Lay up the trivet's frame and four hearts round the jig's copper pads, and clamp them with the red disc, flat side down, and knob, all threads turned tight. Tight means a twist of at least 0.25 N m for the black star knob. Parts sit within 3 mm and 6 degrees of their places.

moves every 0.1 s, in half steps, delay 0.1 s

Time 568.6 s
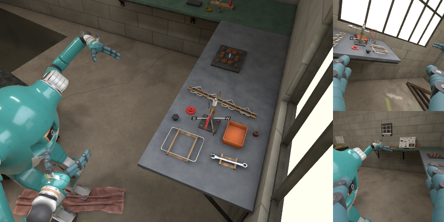C549 R413704377510507599599498490126t500425646i512574647m488574647e360758312 L422717537564507423428469437126t500575645i512426647m488426647e333758554

hold
R500494500 L500494500e509506499
R497482501e498480499 L500482500e518504498
R497466501499500497500e497464501 L497468501501500498500e524496498
R497452501e497450501 L497456501e525486501
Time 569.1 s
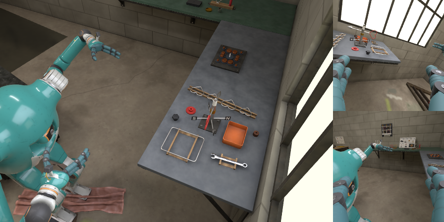C549 R413701377510507599599498490126t500425646i512574647m488574647e360757312 L422714537564506423428470437126t500575645i512426647m488426647e334759554

R497442501e501442503 L500444500498500499500e528476504
R500446500e497446503 L500448500e522472504
R500452500e495450507 L498454499e516472502
R498458499e491454507 L498460499501500498500e515472501
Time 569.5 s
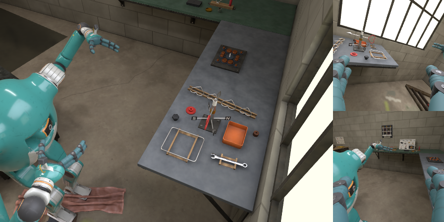C549 R412688377510507599599497490126t500425646i512574647m488574647e360742313 L422701537564505423428470438126t500575645i512426647m488426647e341753555

R497458501e491452507 L500460500e515472501
R500460500501500498500e490454509 L500460500e515472501
R502462501e489454511 L500460500e515472501
R503468499e488456515 L502466501499500502500e515474499
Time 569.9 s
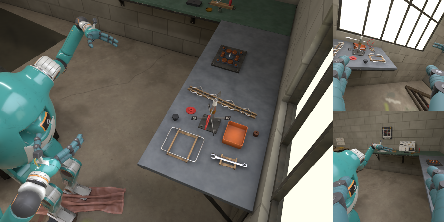C549 R412679377510507599599496490126t500425646i512574647m488574647e358732315 L422692537564505423428471438126t500575645i512426647m488426647e344746555

R503480499499500502500e482462519 L503476499501500503500e514478497
R505498498500500504500e485478516 L505490498503500503500e512486496
R505508498
R505508498 L503504499
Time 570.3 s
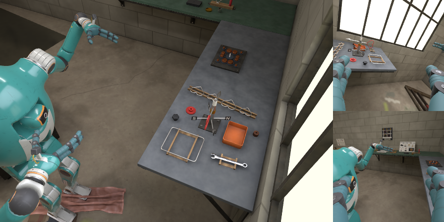C549 R413677377510507599600498490126t500425646i512574647m488574647e355727318 L422689537564507423428470437126t500575645i512426647m488426647e346743554

hold
hold
hold
Lt500503499i500497499m500497499
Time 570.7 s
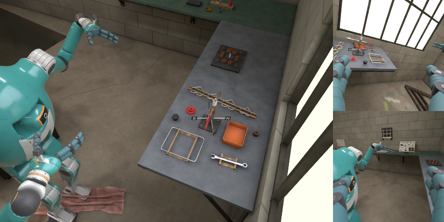C549 R413677377510507599599498490126t500425646i512574647m488574647e355727318 L422690537564507423428470437126t500575645i512426647m488426647e346744554

Lt500511494i500489495m500489495
Lt500520487i500479488m500479488
Lt500524482i500476484m500476484
Lt500517485i500481486m500481486
hold
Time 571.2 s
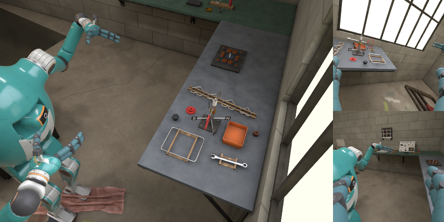C549 R413677377510507599599498490126t500425646i512574647m488574647e355727318 L422690537564507423428470437126t500596632i512405635m488405635e346743555

hold
hold
hold
hold
L504500495499502502500
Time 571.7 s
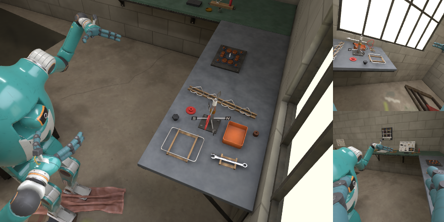C549 R413677377510507599599498490126t500425646i512574647m488574647e355727318 L422690537564507423428470437126t500601626i512398629m488398629e346743555

L511500489499504502500
L520500482499506502500e525500503
L526500476499510502500e535500503
L532502467500512504500e541498505
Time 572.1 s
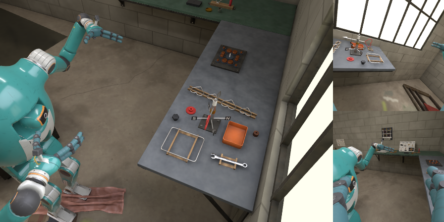C549 R413677377510507599599498490126t500425646i512574647m488574647e355727318 L426690533560507420425468441126t500601626i512398629m488398629e351743555

L535500460502514505500e547496505
L540500451502516505500e554492505
L543498443504518506500e560488506
L546498436506520507500e566484506
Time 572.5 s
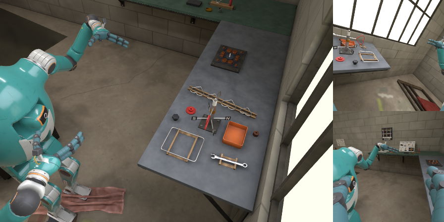C549 R413677377510507599599498490126t500425646i512574647m488574647e355727318 L433690524551510415421466449126t500601626i512398629m488398629e359743556

L546496430508520507500e571480503
L544494425512520509500e577476501
L542494417514520508500e579468500
L541494415516520508500e580462498
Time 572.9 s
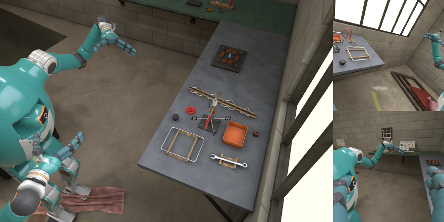C549 R413677377510507599599498490126t500425646i512574647m488574647e355727318 L442689508536520409416465459126t500601626i512398629m488398629e375738557

L537492413521518508500e581454496
L533494412525514507500e579448494
L530496415528512506500e573440493
L528498421530510505500e569434492
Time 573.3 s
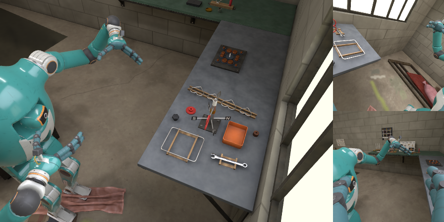C549 R413677377510507599599498490126t500425646i512574647m488574647e355727318 L450689489522536410413466465126t500601626i512398629m488398629e392728556

L526500426533506504500e563426492
L526502437535502503500e555422491
L525502450536496501500e546416492
L527502463537492499500e537414493
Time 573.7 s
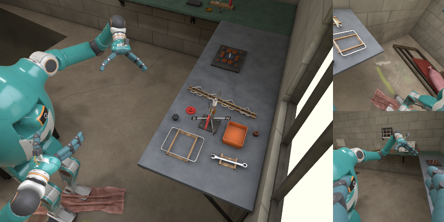C549 R413677377510507599599498490126t500425646i512574647m488574647e355727318 L457689474518561423413474459126t500601626i512398629m488398629e408708554

L530504477537486499500e526414495
L531506490535482498500e518416492
L526512495532480499500e508426495
L514514497531480497500e501428496
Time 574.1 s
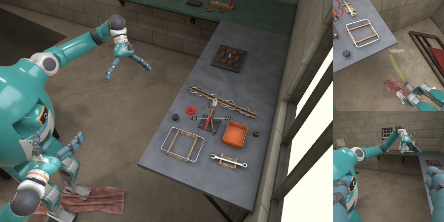C549 R413677377510507599599498490126t500425646i512574647m488574647e355727318 L463692471526579445418487444126t500601626i512398629m488398629e413690552

L507510505530480494500e494432500
L504506517529480492500e486434503
L504502529527478491500e476434506
L504502540524476492500e469436508
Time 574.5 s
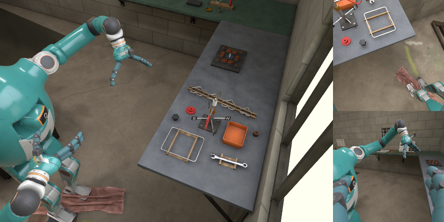C549 R413677377510507599599498490126t500425646i512574647m488574647e355727318 L465694474537587468428506431126t500601626i512398629m488398629e410675552

L505504549520474493500e464446510
L505498555518474492500e462452511
L503498561515474493500e459460512
L499500564513472494500
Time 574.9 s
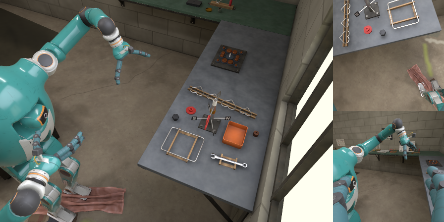C549 R413677377510507599599498490126t500425646i512574647m488574647e355727318 L466694486546588489444519420126t500601626i512398629m488398629e402664555

L497502565510472495500
L495502564507474494500e454478515
L492502561504474495500e458488516
L489504562504474495500e458492516
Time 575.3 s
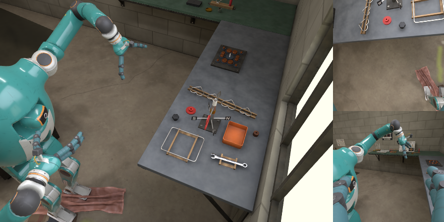C549 R413677377510507599599498490126t500425646i512574647m488574647e355727318 L465694498550586501458525413126t500601626i512398629m488398629e395660557

L488508560503476497500e458494514
L489508551501480498500e463498514
L487508544499482497500e467504513
L487508540499482497500e470504510
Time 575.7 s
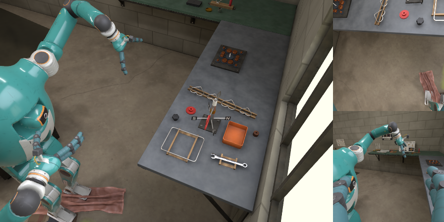C549 R413677377510507599599498490126t500425646i512574647m488574647e355727318 L462696512552585511477527407126t500601626i512398629m488398629e384659561

L489510534498486499500e476504508
L489508528498488499500e480504507
L492506522498490499500e485504507
L494508517500492500500
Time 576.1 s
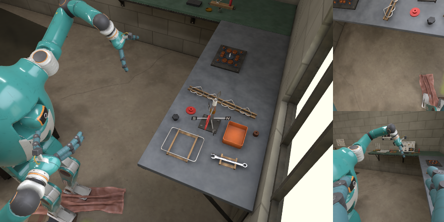C549 R413677377510507599599498490126t500425646i512574647m488574647e355727318 L460698518551585515486526404126t500601626i512398629m488398629e379660562

L496504509500496500500
hold
L499500502
hold
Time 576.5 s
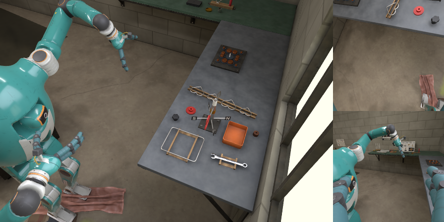C549 R413677377510507599599498490126t500425646i512574647m488574647e355727318 L460698520551585516488526404126t500601626i512398629m488398629e378660563

L500500500
hold
R497502492496500500500 L497500490t500495505i500508505m500508505
R486504475483502500500 L490498470497502503500i500512507m500512507
R473508451468504501500 L482498446496506505500i500506503m500506503
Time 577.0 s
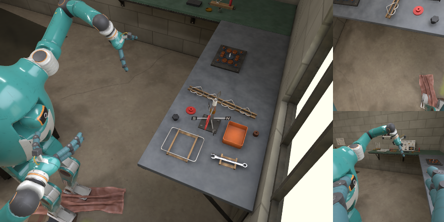C549 R412678375511512599599498490126t500425646i512574647m488574647e354725316 L459698517550585515487525404126t500598629i512404633m488404633e379660562

R460512429455506500500 L472496421493510506500t500495505i500505503m500505503
R453516414444506500500 L467496402491512507500t500499501i500501500m500501500
R447518403436506499500 L466496387490514509500t500494504i500506504m500506504
R445520398432508500500e416392445 L466496380490516509500t500496503i500501501m500501501
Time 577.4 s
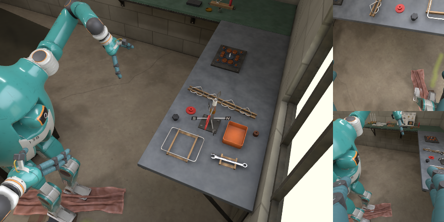C549 R402682356515549586599493487126t500425646i512574647m488574647e344710305 L452697497547588506478518404126t500594632i512409635m488409635e391660559

R443520397430508499500e384370450 L466496376488516508500t500492505i500504502m500504502
R440520398430508499500e375366470 L463496377489514507500t500500501i500499500m500499500
R440520398430508499500e372370492 L461494378489514507500t500501499
R445524402432508500500e381388510 L460498384489516507500i500498499m500498499e580494423
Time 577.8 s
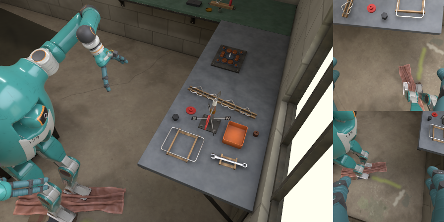C549 R391686336520582554598486486126t500425646i512574647m488574647e325689298 L445696473543590496468511406126t500590636i512410636m488410636e408661550

R450518413439508498500e400410522 L462496398490514505500t500501499
R454518423445506498500e406418533 L461498410492512505500
R457520426449506498500e402398555 L464500414492512505500
R459518429450506496500e405394569 L466496414490512505500
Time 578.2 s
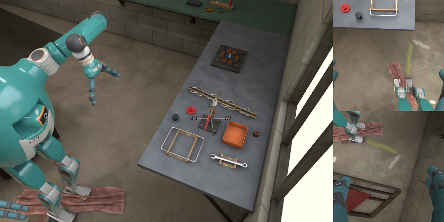C549 R381691316522597513597479489126t500425646i512574647m488574647e302668303 L436696452538591486458503409126t500592634i512409636m488409636e423660534

R459518429450506496500 L465498416490512505500
R456518424448508495500 L463496405490512505500
R454522418446508497500 L461498389488514504500
R460520429452506497500 L457496381487516501500
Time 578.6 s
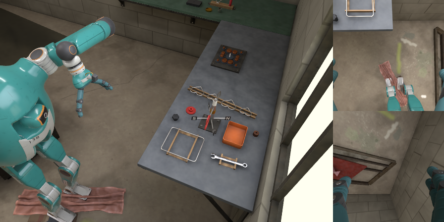C549 R371695299524594475596473493126t500425646i512574647m488574647e285649317 L428695431533591476450495413126t500592634i512409636m488409636e432659517

R469514446463504497500e469484536 L458496379487516501500
R482508470478502496500e481498516 L458496379486514503500e512494394
L458498379486514503500e504494399
L457496381487516501500
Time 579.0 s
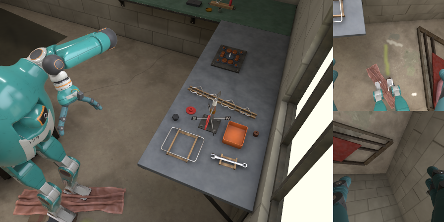C549 R365697288526584453595470497126t500425646i512574647m488574647e277644326 L418694402527589463440485421126t500592634i512409636m488409636e437658488

L459498382487516501500
L458494379485516501500
R501500498 L457498381485514501500
L458498384485514501500
